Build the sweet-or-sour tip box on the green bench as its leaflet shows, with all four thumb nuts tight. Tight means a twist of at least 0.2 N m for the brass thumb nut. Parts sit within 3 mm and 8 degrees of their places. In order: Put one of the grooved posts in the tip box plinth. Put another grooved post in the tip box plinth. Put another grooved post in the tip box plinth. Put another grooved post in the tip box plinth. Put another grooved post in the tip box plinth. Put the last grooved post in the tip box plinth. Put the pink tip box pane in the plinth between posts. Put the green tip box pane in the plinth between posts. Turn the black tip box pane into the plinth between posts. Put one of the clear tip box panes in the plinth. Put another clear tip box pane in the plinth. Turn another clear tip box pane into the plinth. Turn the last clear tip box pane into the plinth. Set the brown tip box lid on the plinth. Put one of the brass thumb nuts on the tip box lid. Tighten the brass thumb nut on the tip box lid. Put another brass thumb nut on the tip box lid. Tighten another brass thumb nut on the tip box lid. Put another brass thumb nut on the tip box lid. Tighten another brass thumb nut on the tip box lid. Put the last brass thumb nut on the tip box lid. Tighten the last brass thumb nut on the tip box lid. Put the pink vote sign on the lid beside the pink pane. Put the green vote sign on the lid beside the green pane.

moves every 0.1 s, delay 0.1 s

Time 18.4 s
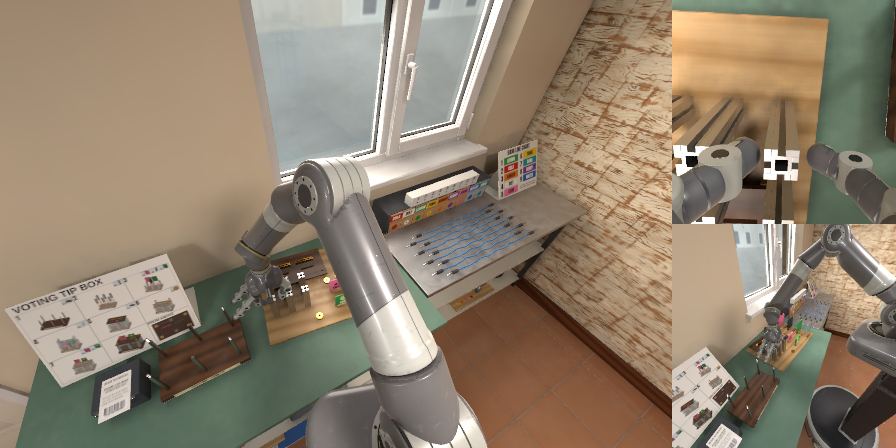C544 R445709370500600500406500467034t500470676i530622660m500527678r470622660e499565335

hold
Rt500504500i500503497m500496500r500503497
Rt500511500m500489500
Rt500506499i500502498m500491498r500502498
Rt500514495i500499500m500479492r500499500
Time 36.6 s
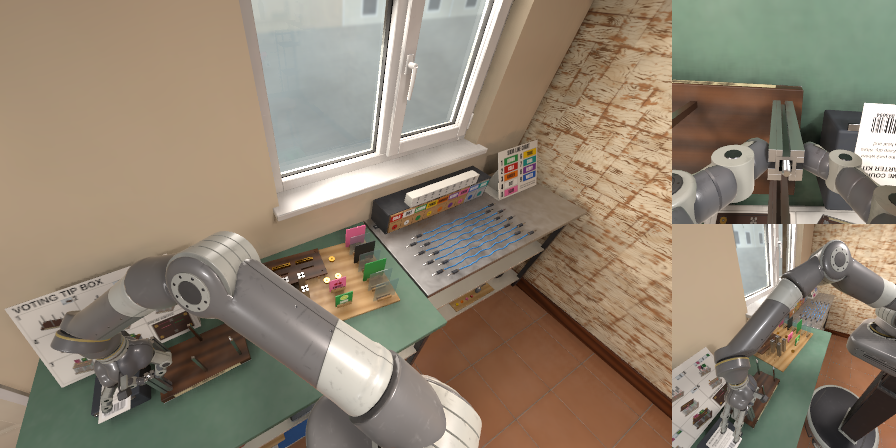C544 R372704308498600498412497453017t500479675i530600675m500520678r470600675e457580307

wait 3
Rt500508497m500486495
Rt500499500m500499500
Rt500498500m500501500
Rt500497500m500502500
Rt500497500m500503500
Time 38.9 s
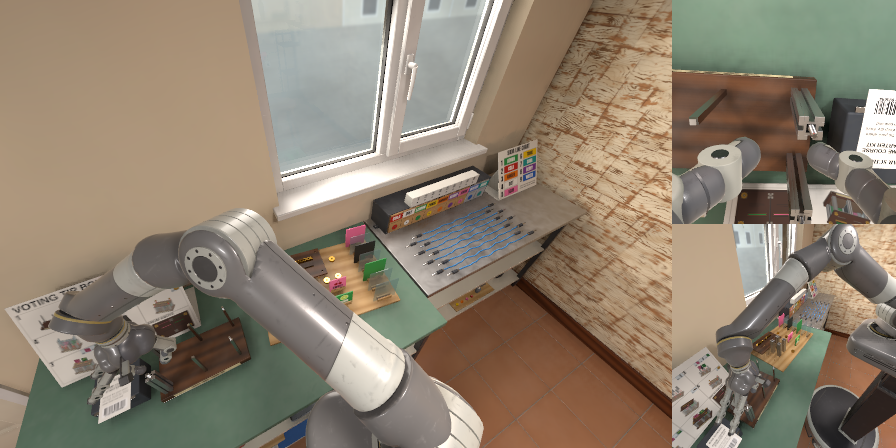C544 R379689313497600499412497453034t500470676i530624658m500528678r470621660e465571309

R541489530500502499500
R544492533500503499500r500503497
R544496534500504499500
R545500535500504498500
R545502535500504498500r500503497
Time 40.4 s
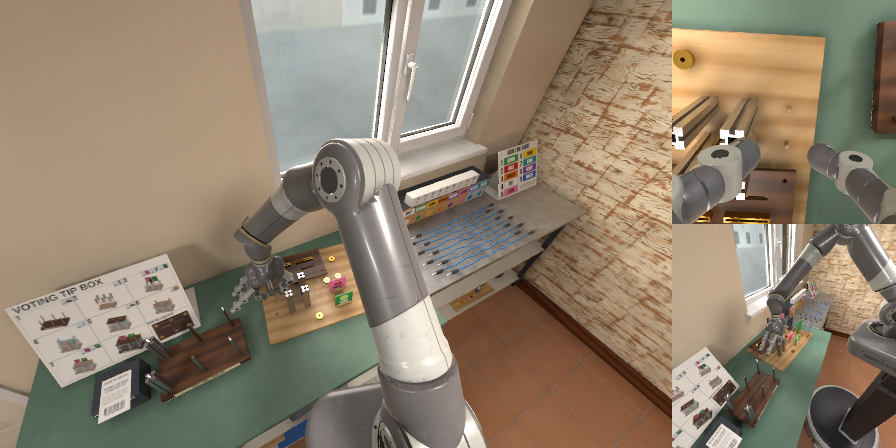C544 R453694370500600500406500466034t500470676i530625656m500528678r470619662e510554331

R521506517r500505496
R513507511r500505496
R506510504r500503497
R501509501
hold
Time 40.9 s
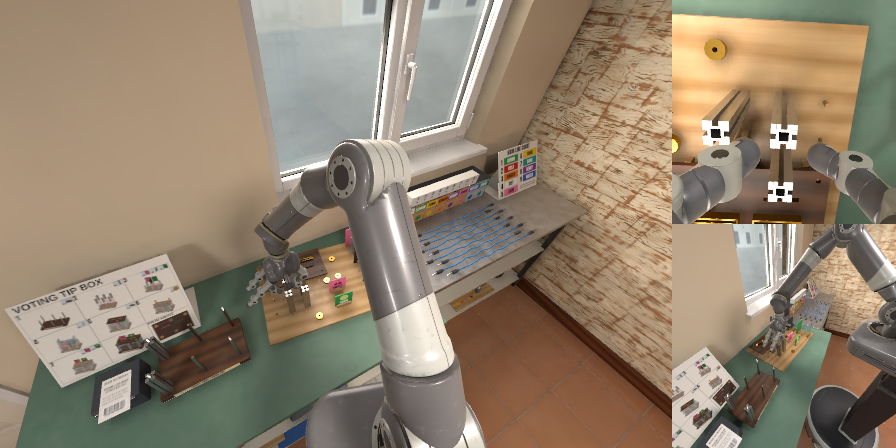C544 R459698375500600500406500466034t500470676i530625656m500528678r470623658e513556334

R500500500
hold
hold
R500506500
R500513500500501500500
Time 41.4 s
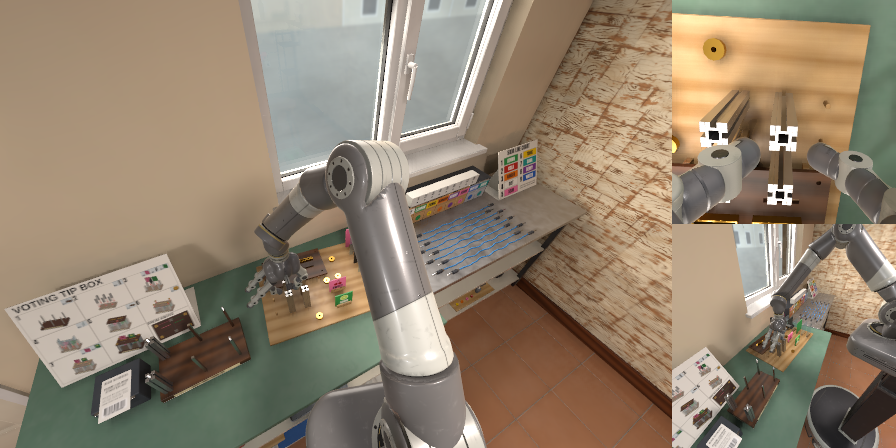C544 R459699375500600500406500466034t500470676i530625656m500528678r470624657e512557334

R500517500
R500518500
R500515499
R500511499
R500506500
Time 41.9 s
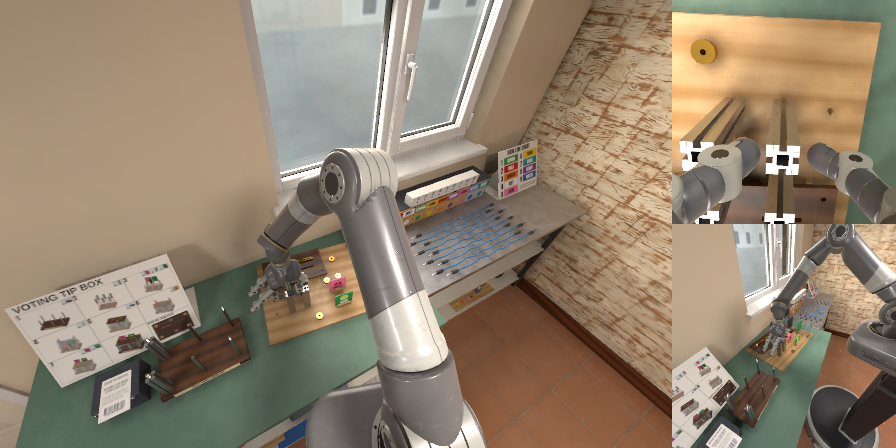C544 R459708375500600500406500467034t500470676i530625656m500528678r470624657e510562338

hold
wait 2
Rt500508500m500491500
Rt500502500i500499501m500496499
Rt500509497i500495504m500485495r500496504
Rt500518494i500493506m500473489r500493506
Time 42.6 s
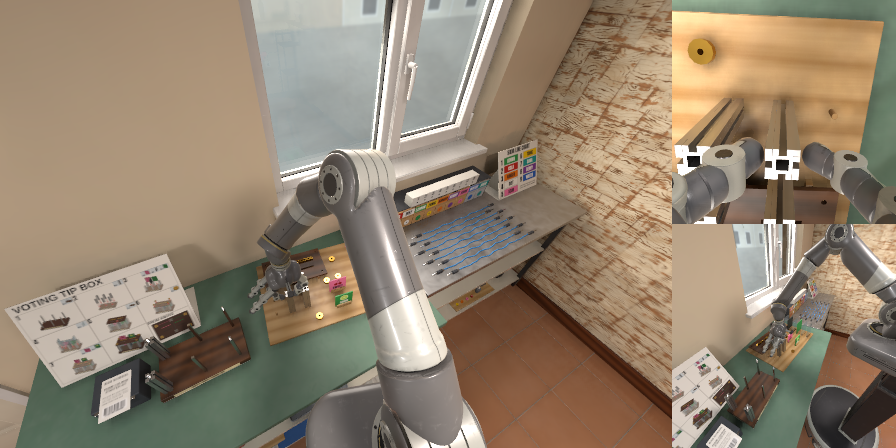C544 R459709375500600500406500467025t500474676i530625656m500523678r470624657e509563338

Rt500504500i500501499m500501501r500501499
Rt500505499i500501500m500494499r500501499
Rt500513495i500495504m500480492r500497502
Rt500520491m500467483r500492506
R500496500t500520491i500492506m500469484
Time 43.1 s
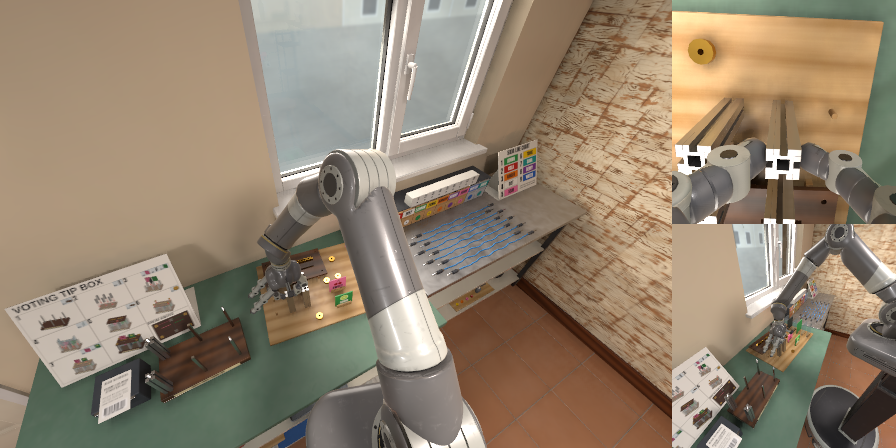C544 R459709375500600500406500467019t500477675i530622660m500519677r470622659e509563338

R500489500t500522491i500492506m500468484r500492506
R500483500i500492505r500492505
R500480500i500492505r500492505
R500485500i500492505r500492505
R500493500i500492505r500492505
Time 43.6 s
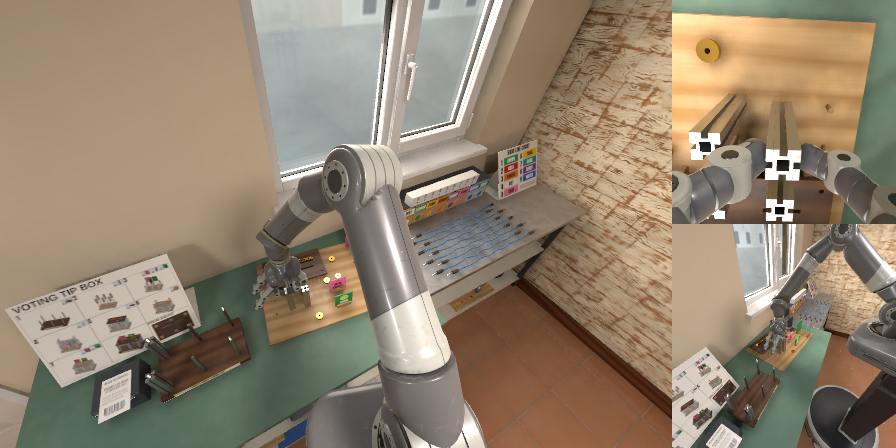C544 R459701375500600500406500467017t500478675i530608669m500518676r470608669e512558335

Ri500492505r500492505
Ri500493504r500491504
R500499500
R498496498
R493490496r500498501
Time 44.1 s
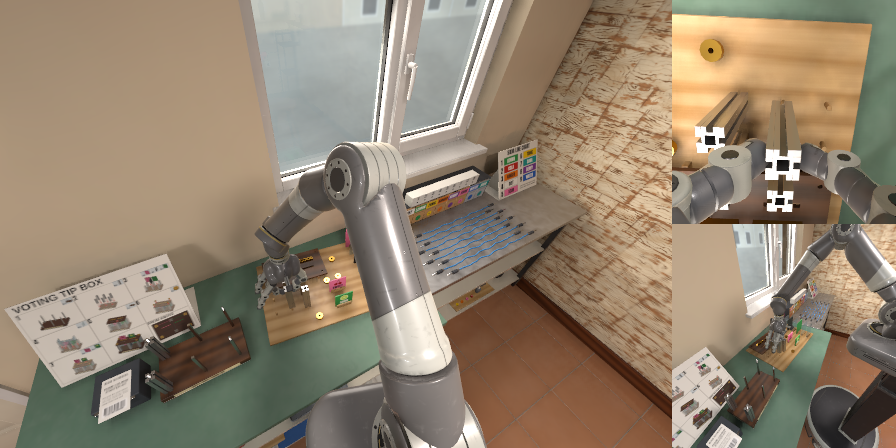C544 R459701375500600500406500467017t500478675i530598675m500518676r470596675e512558335

R486484492
R479478487
R473473483
R467469480500499500500
R463467478500498500500
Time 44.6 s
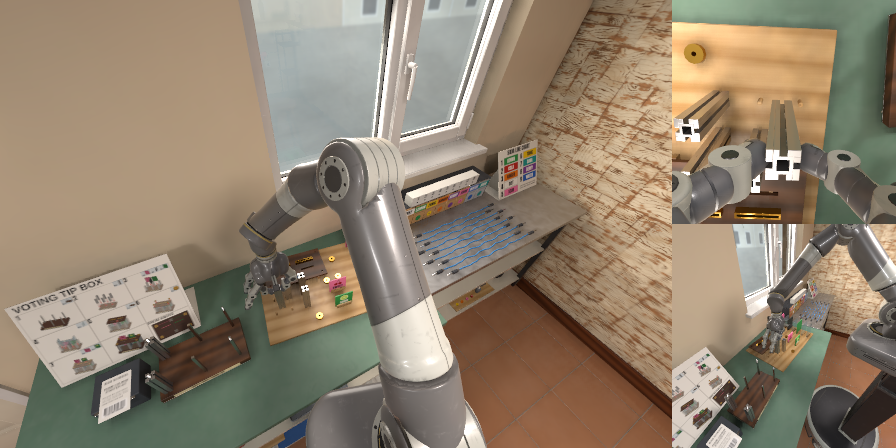C544 R450691370500600500406500467017t500478675i530598676m500518676r470595676e509553329

R461467477500497500500
R458469478499497500500
R456472478499497500500
R454476479500496500500
R451480481500496500500
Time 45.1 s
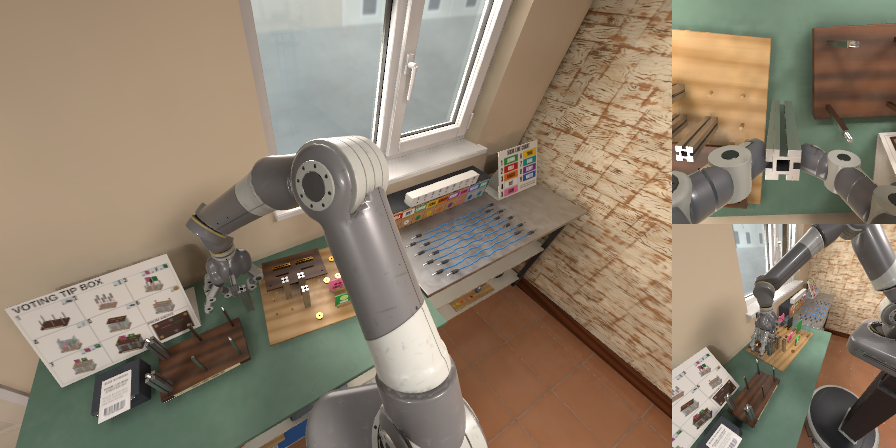C544 R427673357500600500407500462017t500478675i530598676m500518676r470594676e501549321

R449485483499496501500
R448491485499496501500
R449495487500496501500
R452497488
R460498491500499501500
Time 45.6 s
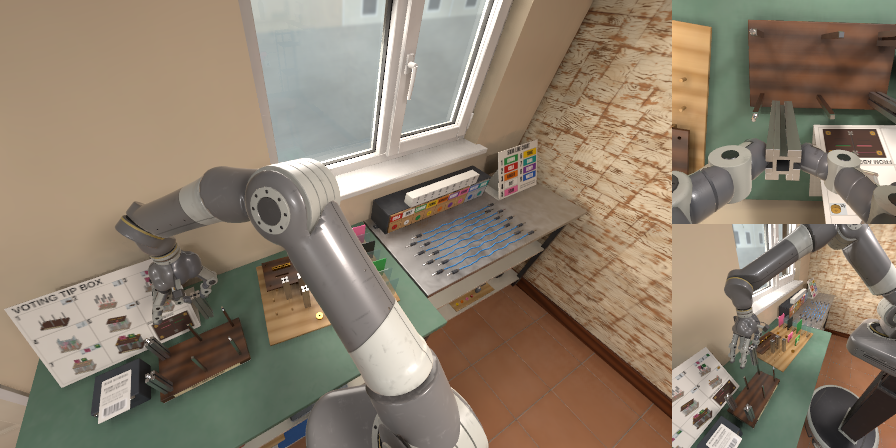C544 R399666348499600499411499455017t500478675i530598676m500518676r470594676e485558319

R470500493500499501500
R481504496
R490508497
R496512499
R499514501
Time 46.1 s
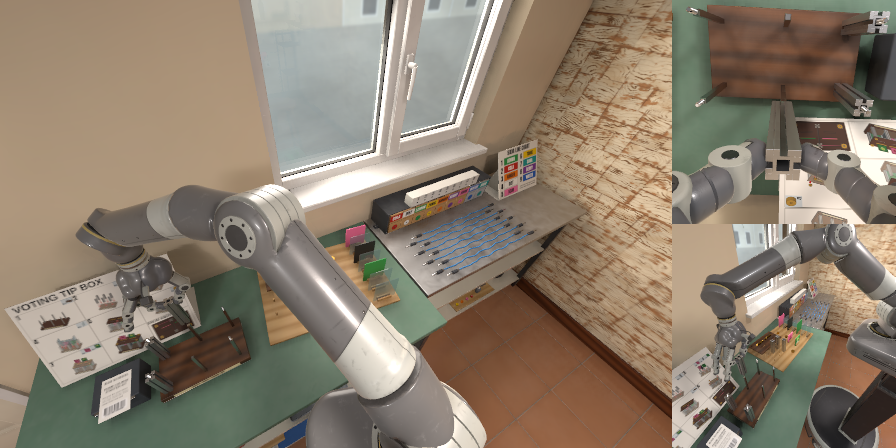C544 R384668345499600499411499454017t500478675i530598676m500518676r470594676e474567318

R500512500
hold
hold
hold
hold
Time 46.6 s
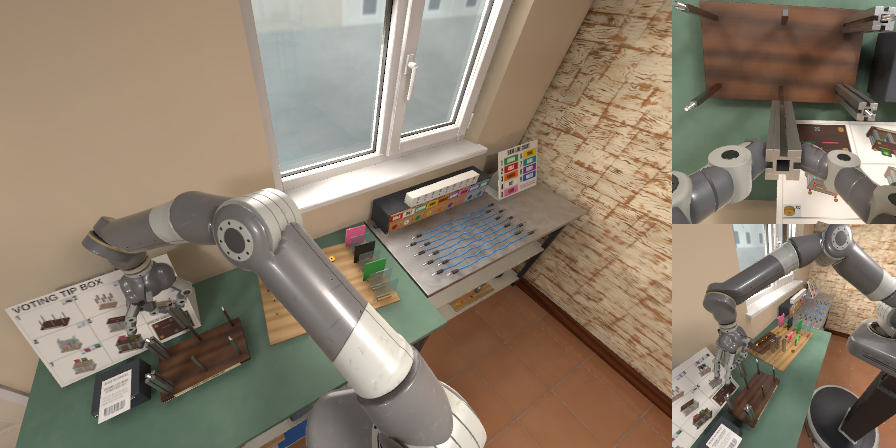C544 R383673345499600499411498454017t500478675i530598676m500518676r470594676e473569319

R501503501
R501506500
R501508500
R500507500
hold
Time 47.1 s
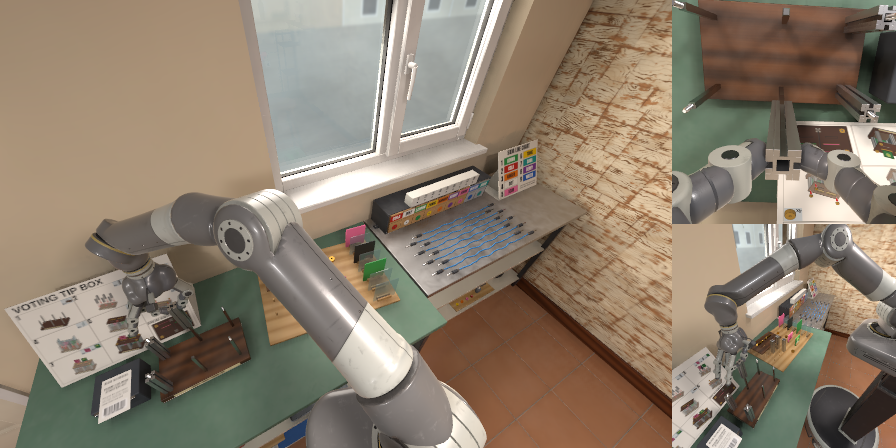C544 R384675345498600499411498454017t500478675i530598676m500518676r470594676e473570319

R501500500
hold
hold
R500511500
R500523500
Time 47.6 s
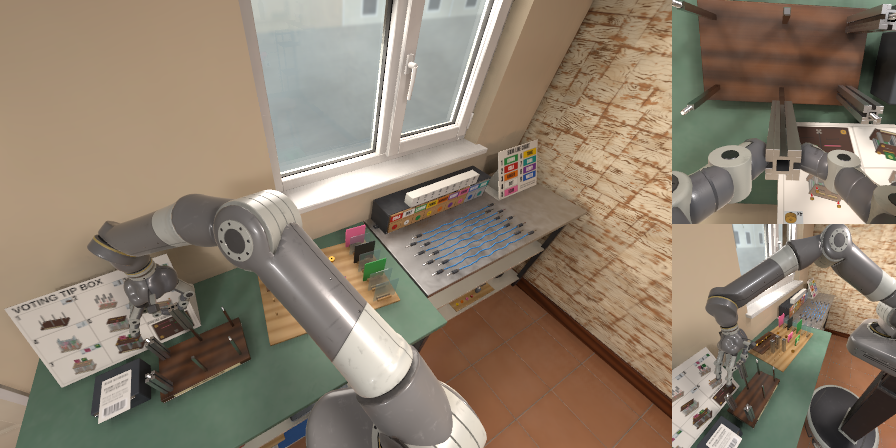C544 R384676345498600499411498454017t500478675i530598676m500518676r470594676e473570319

R500534500
R500539500e494520509
R501541499
R501538500
R500529500
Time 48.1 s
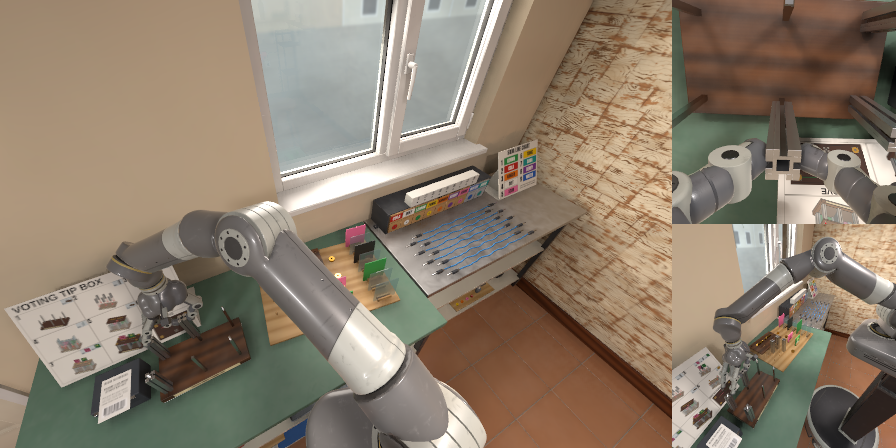C544 R384695345499600499411498454017t500478675i530598676m500518676r470594676e469579323

R500520500
R500509500
hold
hold
hold
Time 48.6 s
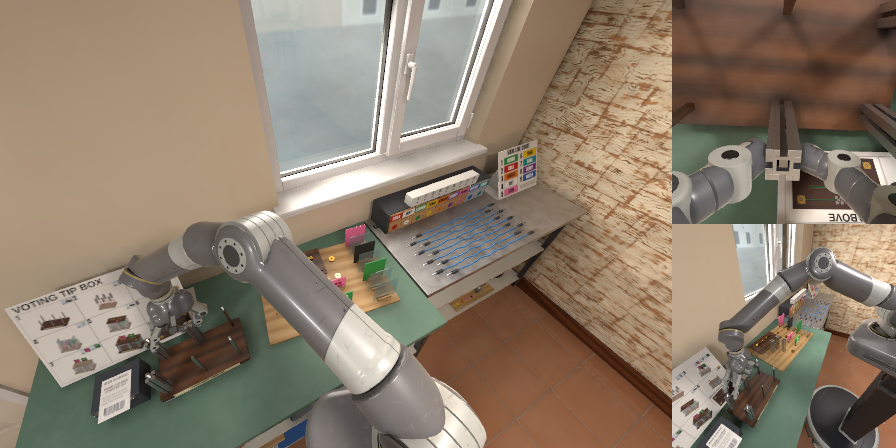C544 R383704345498600499411498454017t500478675i530598676m500518676r470594676e467585324

R501501500t500511496m500483493
Rt500500499m500499500
Rt500498500m500501500
Rt500497500m500502500
Rt500497500m500503500
R500500500t500497500m500503500
Rt500498500
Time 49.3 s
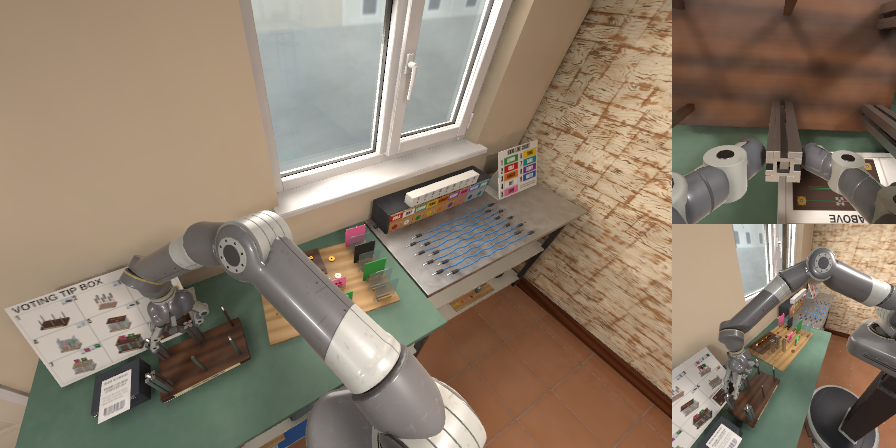C544 R384704345498600499411498454024t500474675i530598676m500522677r470594676e467584324

Rt500498500i500510494m500503500r500511494
R500493500t500498501i500516490m500503501r500517491
R500483500t500498501i500520487m500503501r500517491
R501477500t500498501i500516489m500503501r500515490
R501477500i500512491r500514490
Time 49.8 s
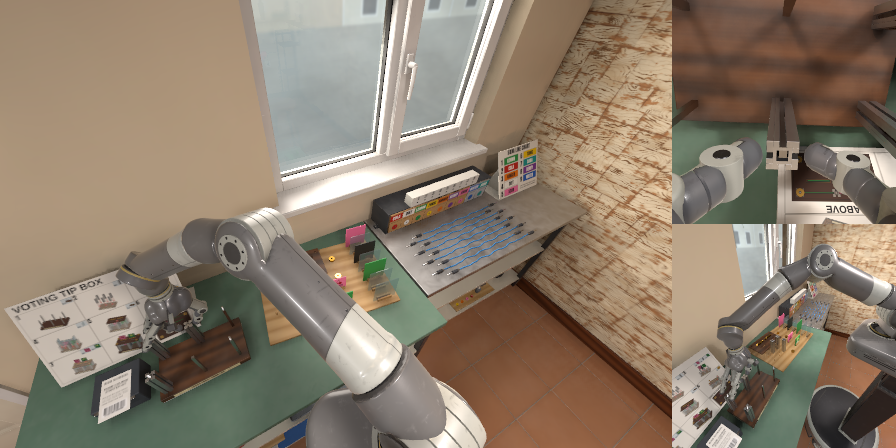C544 R384700345498600499411498454031t500472675i530615665m500526678r470611668e468582324

R504482503i500507494r500511491
R511489509r500507494
R521493515i500502498r500502498
R530494521r500505496
R538493527500501500500r500505496
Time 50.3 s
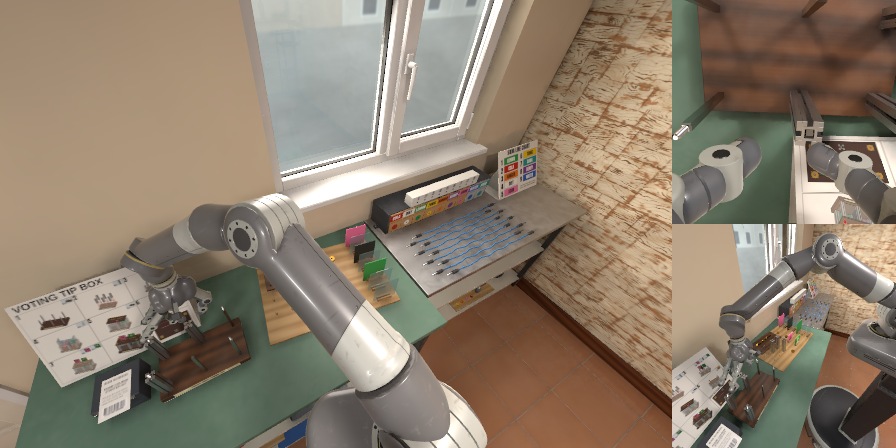C544 R390692350498600499411498454033t500471676i530624658m500527678r470620661e473576325

R544493531500502500500
R549494533500503499500
R550497534500504499500
R550499533500504499500
R551502532500504499500
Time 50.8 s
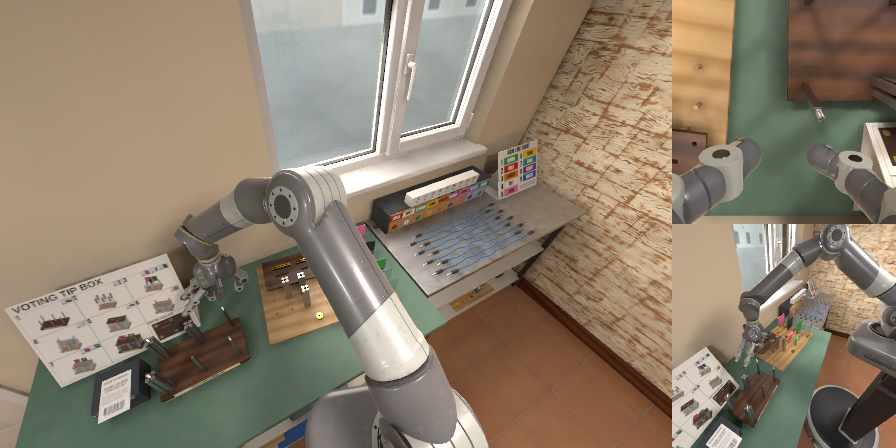C544 R419689369498600500409498459033t500471676i530624657m500527678r470623658e493565332

R551504531500504499500
R551506530500504499500
R548508528500504499500
R543509525500503499500
R535508520500502499500
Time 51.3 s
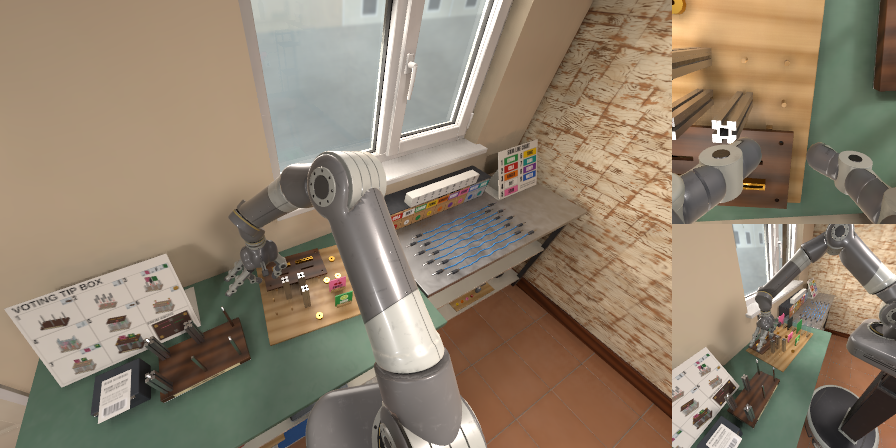C544 R444693384499600500406499465033t500471676i530624657m500527678r470623658e505562336

R526507514
R517509509
R507511504
R502509501
R500504500
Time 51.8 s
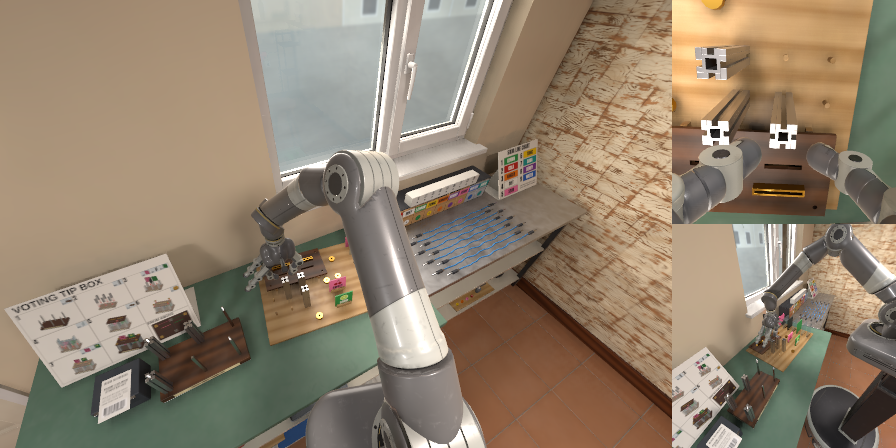C544 R454698389500600500406500466033t500471676i530624657m500527678r470623658e511564340

hold
hold
hold
R500506500
R500513500
R499518500e499511508
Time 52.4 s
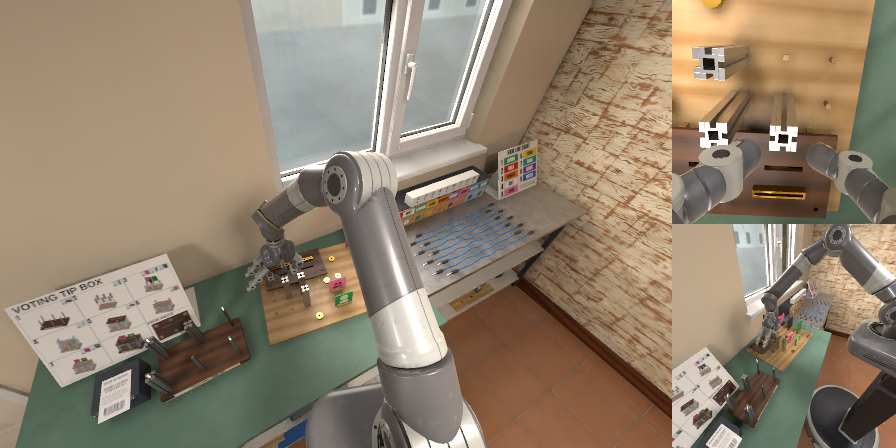C544 R454699389500600500406500467033t500471676i530624657m500527678r470623658e510565341

R500518500
R501515500
R500511500
R500506500
hold
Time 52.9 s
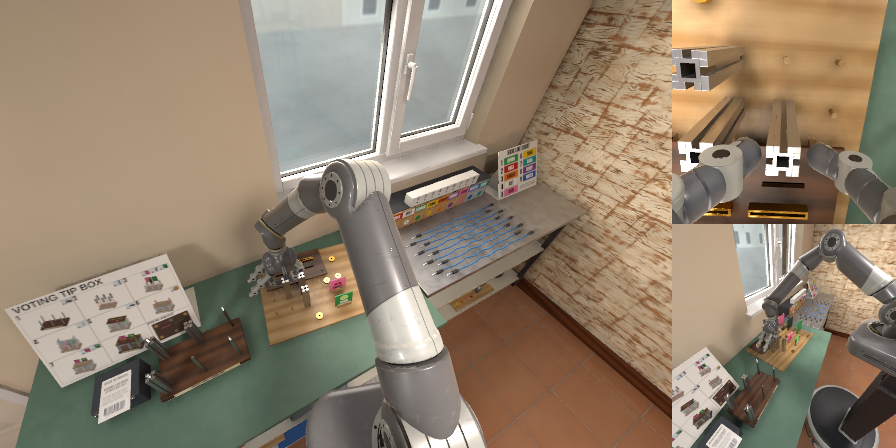C544 R454708389500600500406500466033t500471676i530624657m500527678r470623658e509571344

hold
Rt500499500
Rt500504500m500496500
Rt500507500m500493500
Rt500506499i500498501m500491498r500500499
Rt500514495i500493506m500479492r500497503
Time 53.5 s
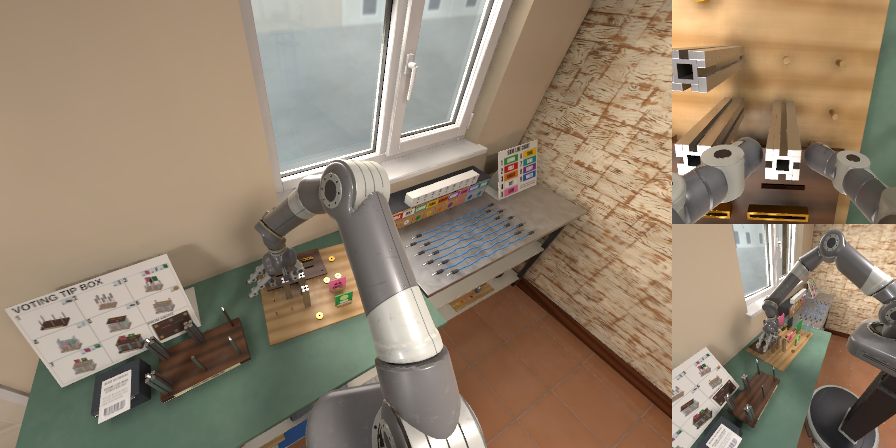C544 R454709389500600500406500466028t500473676i530624657m500524678r470623658e509571344

Rt500522491i500492506m500468485r500494505
Rt500523491i500492506m500468485r500493506
R500498500i500492506r500492506
R500492500i500492505r500492506
R500485500i500492505r500493505
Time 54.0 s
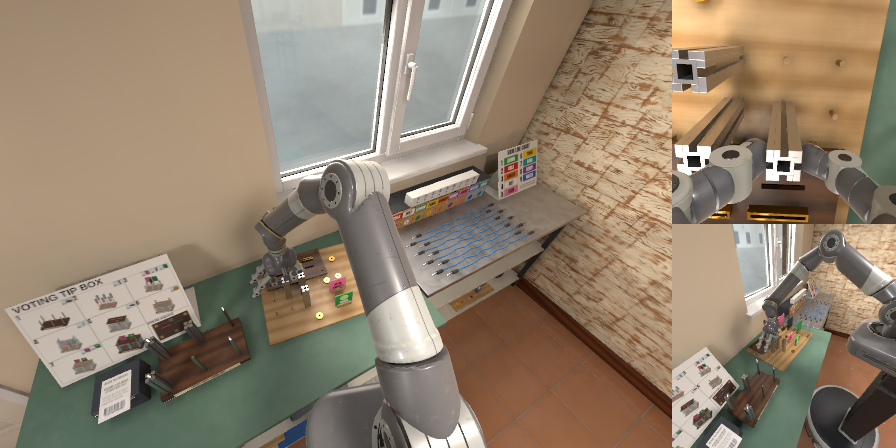C544 R454709389500600500406500466017t500479675i530614665m500519677r470615665e509571344

R500481500500501500500i500492505r500494504
R500481500i500492505r500497502
R500489500i500492504r500498501
Ri500491504r500498501
Ri500492504
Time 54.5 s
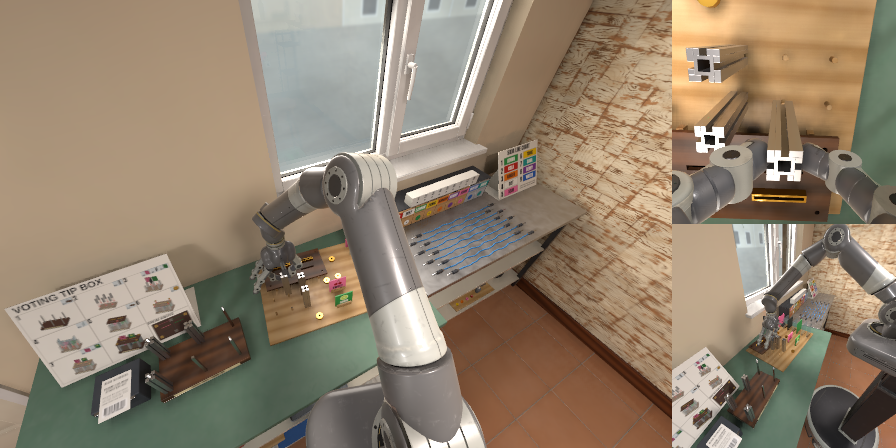C544 R454701389500600500406500467017t500479675i530602672m500519677r470607671e511566342

Rr500497502
R499498499
R495492496
R490485492
R483478486500499500500r500501499
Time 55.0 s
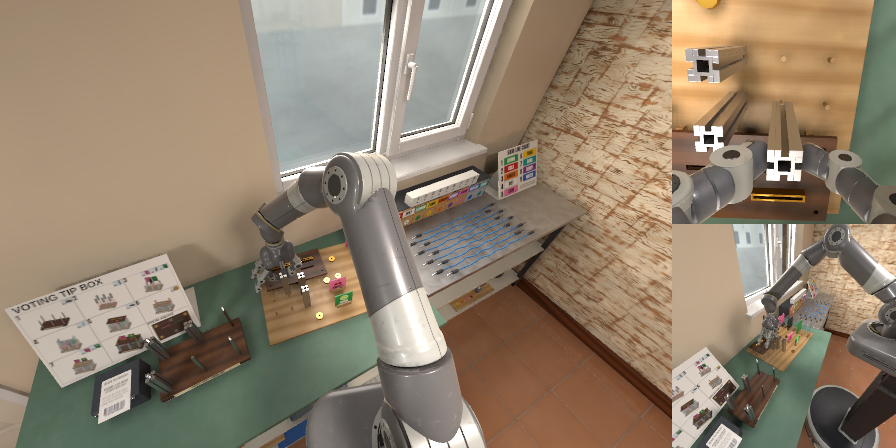C544 R453699389500600500405500467017t500479675i530594676m500519677r470604673e511565341

R475473481
R467469476500498500500
R462467472499496500500r500498501
R459467470499495500500
R458468471499495501500r500496502
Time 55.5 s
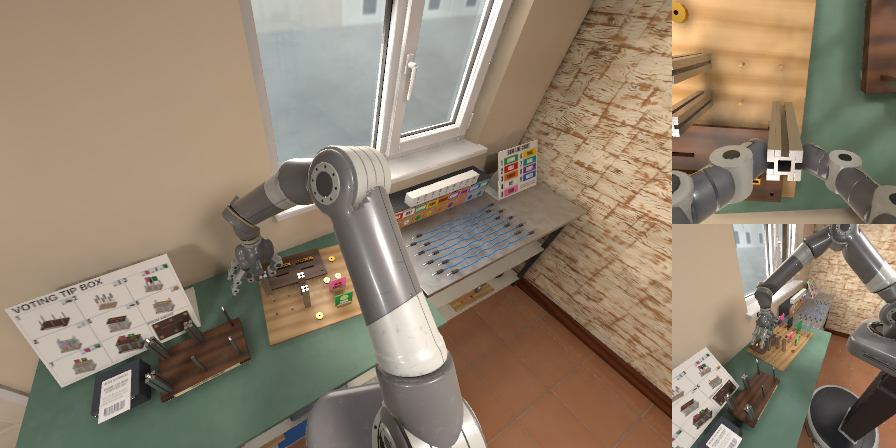C544 R438684378500600500407500464017t500479675i530594676m500519677r470604672e505558333

R457469471499494501500
R459471472499495500500
R464475476499496500500r500497501
R470481480500497501500
R479489486
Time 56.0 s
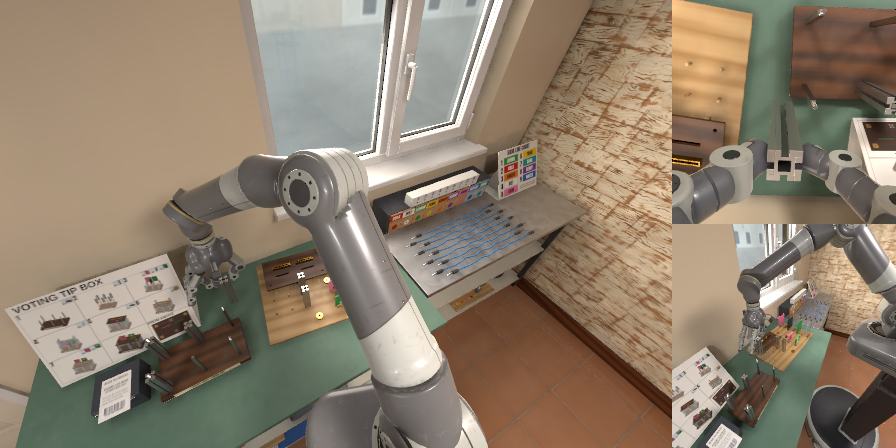C544 R415668362499600499411498455017t500479675i530594676m500519677r470600674e496555325

R487496491r500497501
R494505496
R498511499
R500509500
hold
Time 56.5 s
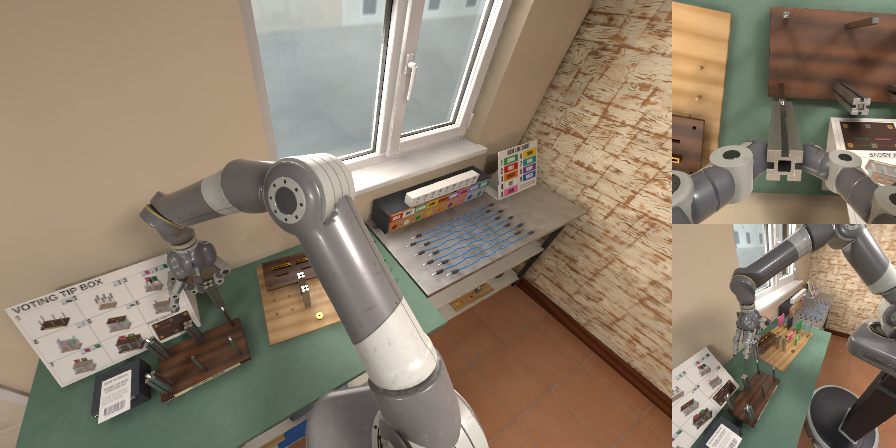C544 R408668358498600499411498454017t500479675i530594676m500519677r470595676e492557324

hold
hold
hold
R500505500
R500510500499500500500
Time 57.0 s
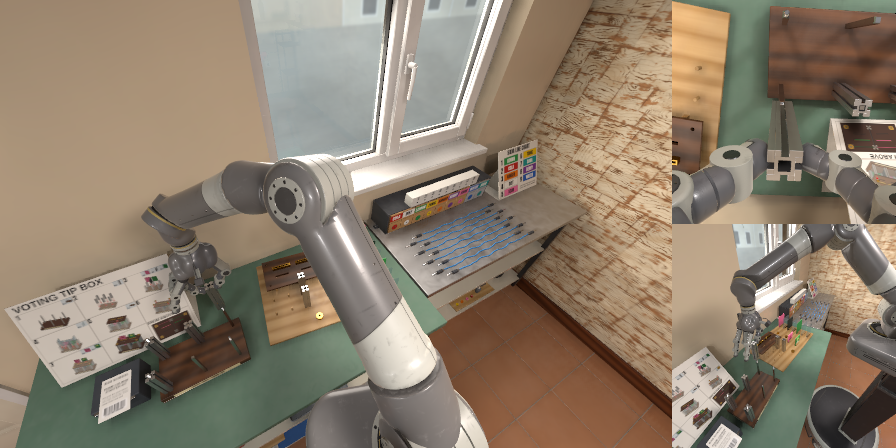C544 R408669358498600499411498454017t500479675i530594676m500519677r470595676e492557324

R501513500
R501512501
R500510500
R500509499
hold
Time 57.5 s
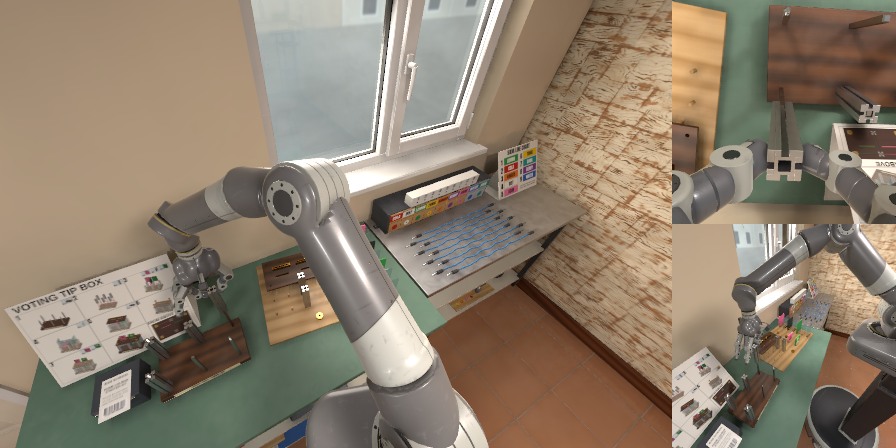C544 R408675358498600498411497454017t500479675i530594676m500519677r470595676e490560326

R501501500
hold
hold
R500511500
R500523500
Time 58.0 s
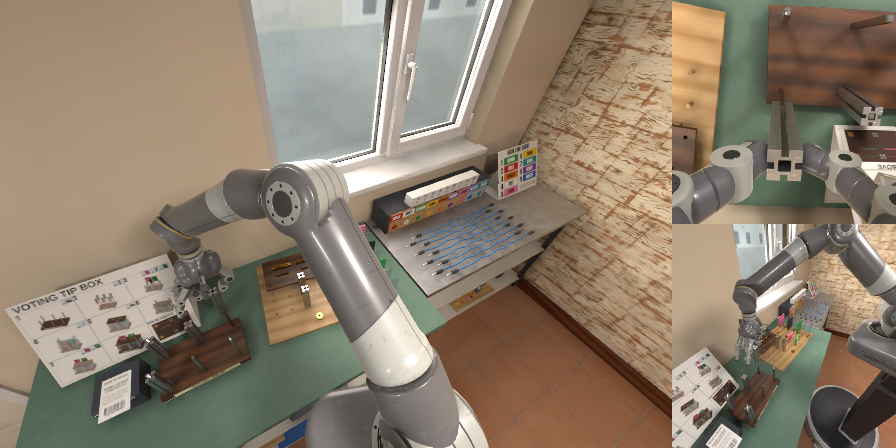C544 R408676358498600498411497454017t500479675i530594676m500519677r470595676e490560326

R500533500
R500539500
R500541500
R500539500
R500530500
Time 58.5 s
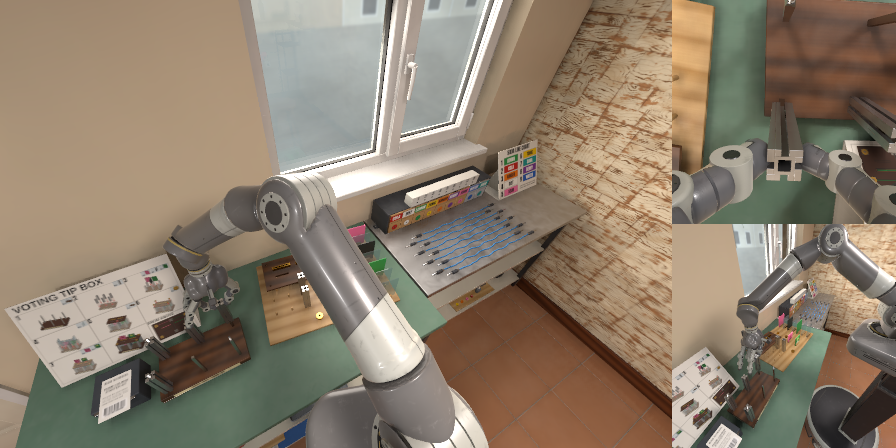C544 R408697358499600498411498454017t500479675i530594676m500519677r470595676e484572332

R501519500
R501508500
hold
hold
R500501500
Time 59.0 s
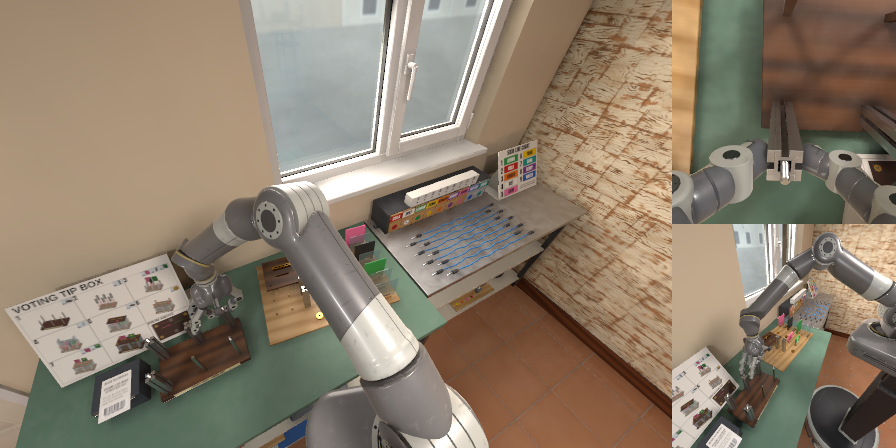C544 R408705358498600498411497454017t500479675i530594676m500519677r470595676e483575333

Rt500515494m500475489
Rt500505498m500491497
Rt500499500m500501500
Rt500498500m500502500
Rt500497500m500503500
Rt500496500m500503500
Rm500503500
Ri500506497r500505497
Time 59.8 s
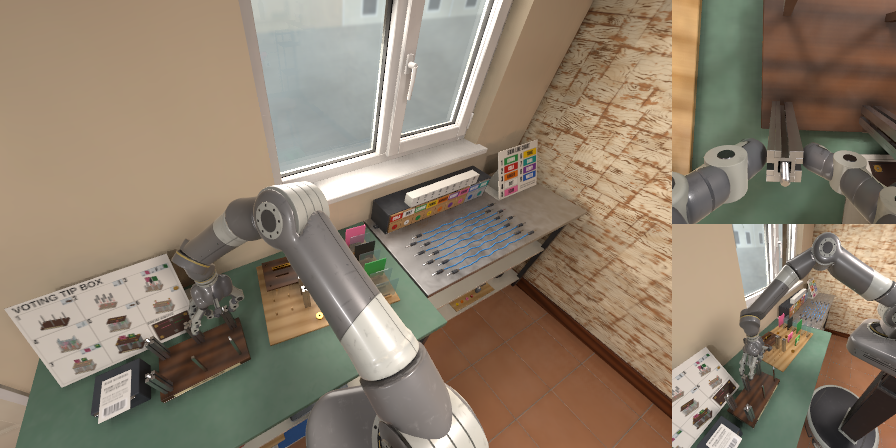C544 R408705358498600498411497454025t500475675i530594676m500523677r470595676e483575333

R500498500t500497501i500516491m500503501r500516491
R500489500i500517491r500520488
R500479500i500516490m500502501r500517489
R501475500t500498500i500514490r500512492
R502477500i500513490m500501500r500509494
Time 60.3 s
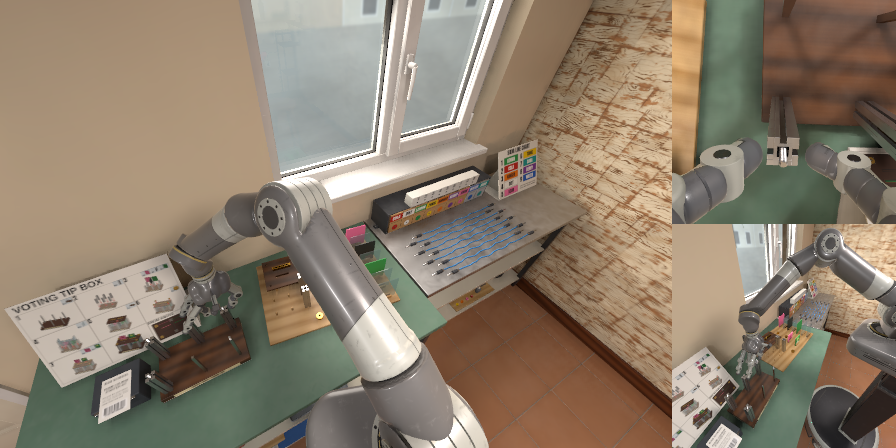C544 R408699358498600498411497454031t500472676i530613666m500526678r470615664e484572332

R504482501t500499500m500501500r500507495
R508488502r500504496
R517490504i500502498r500502498e515490502
R527490506r500503497e521486502
R538489509500501500500e526481500
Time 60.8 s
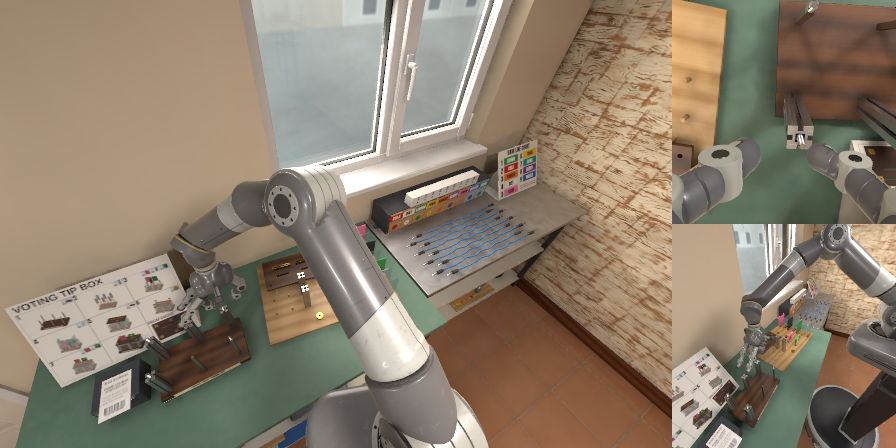C544 R414690359498600498411497454033t500471675i530624657m500527678r470621660e490565330

R545490512500503499500e530480500
R549494515500504499500
R552500517500504499500
R553505519500504499500
R551508520500504499500
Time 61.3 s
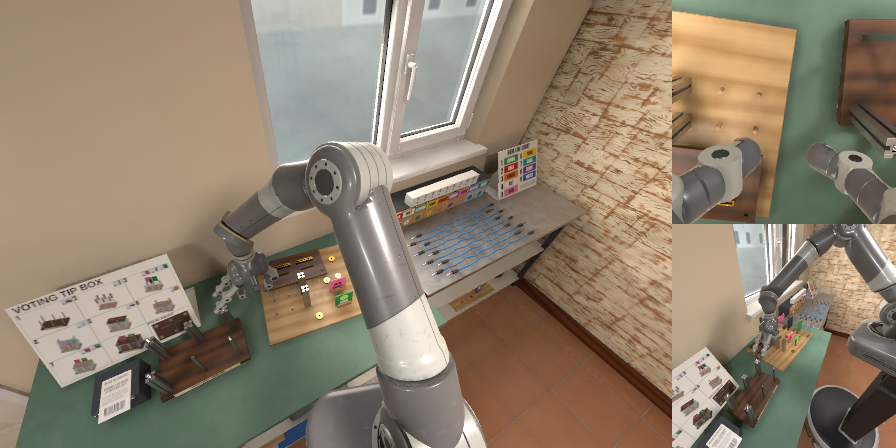C544 R440688367498600499409498459033t500471675i530624657m500527678r470622659e506555330

R550510520500504499500
R548511520501504499500
R543511518501503499500
R536510515500502499500
R527509511
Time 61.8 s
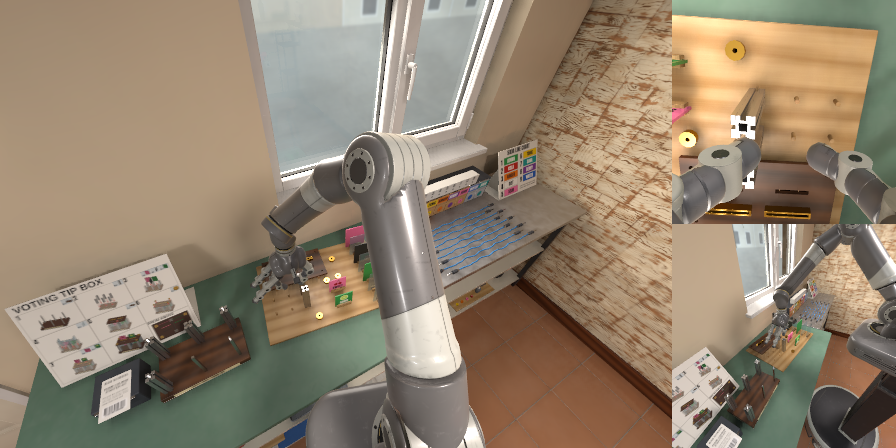C544 R468694378499600500406499466033t500471675i530624657m500527678r470622659e521554333

R519508508500501499500
R510509504
R503510501
R500507500
hold
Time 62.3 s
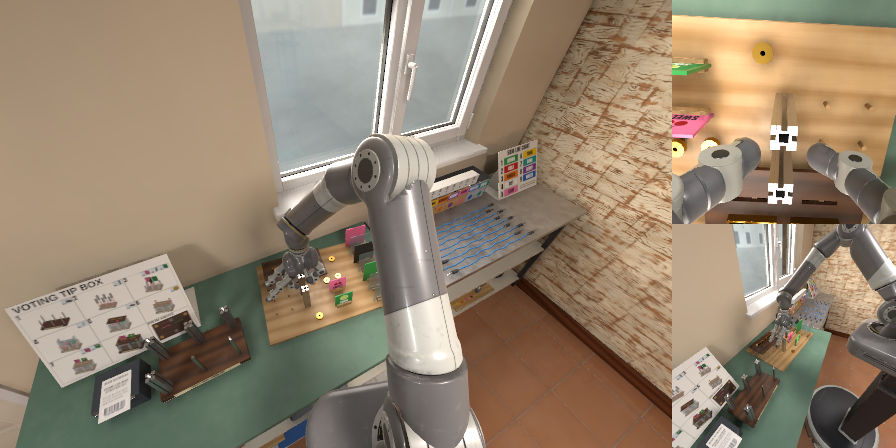C544 R473699380500600500406500466033t500471675i530624657m500527678r470622659e522556336

hold
R499506500
R499514500
R499518500
R500517501501500501500
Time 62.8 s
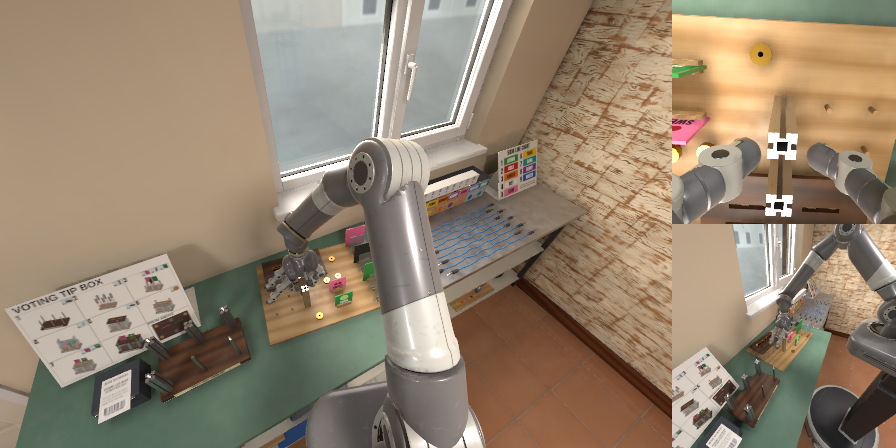C544 R473703380501600500406500467033t500471675i530624657m500527678r470622659e521558337

R500515500
R500511500
R500506500
hold
hold
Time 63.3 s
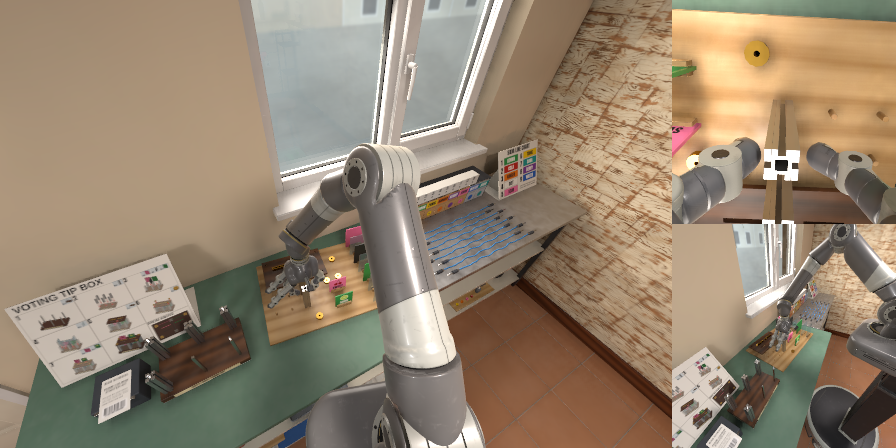C544 R473709380500600500406500467033t500471675i530624657m500527678r470622659e519562340

hold
R500500500
Rt500507500m500491500r500502498
Rt500501500m500496499
Rt500509497i500496503m500485495r500499500
Rt500504500i500501500m500495500r500503497
Rm500498501
